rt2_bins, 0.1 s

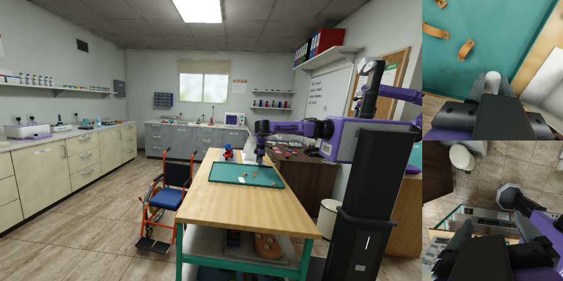R 360 -201 461, 0 0 -100, -94 -35 0, 94. L 372 478 59, 1 0 -100, 99 17 1, 36. Base. Camera -1011 729 523, 97 10 -22, 12 -99 5

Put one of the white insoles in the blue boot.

0 128 128 128 128 128 128 0 124 147 132 128 128 107 184 128 128 128
